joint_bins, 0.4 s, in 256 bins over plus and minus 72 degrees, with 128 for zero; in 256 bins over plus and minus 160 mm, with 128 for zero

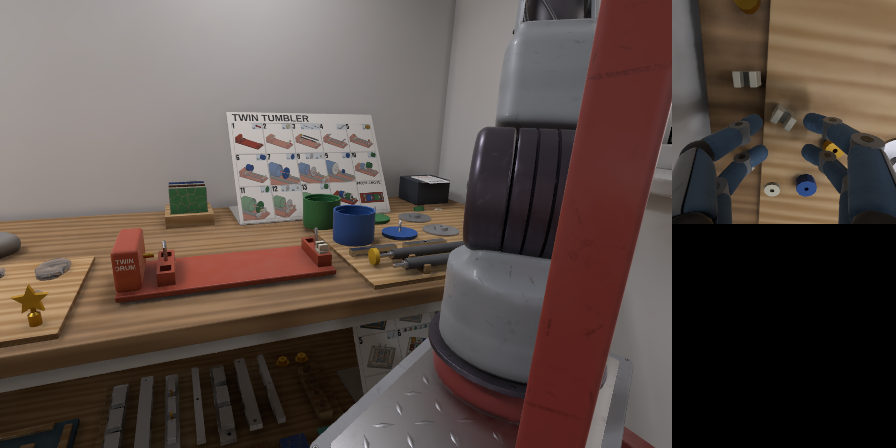R joints 73 39 94 0 48 -141, 463 -576 43, 0 0 -100, 38 93 0, 41, tips 18 -29 146, 18 28 146, -18 27 146, -18 -26 146. Torso joints 382. Base. Camera 205 420 290, 60 -75 -28, -78 -63 3

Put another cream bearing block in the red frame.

128 129 128 128 127 127 72 128 132 128 128 125 128 128 125 128 128 130 128 128 128 128 128
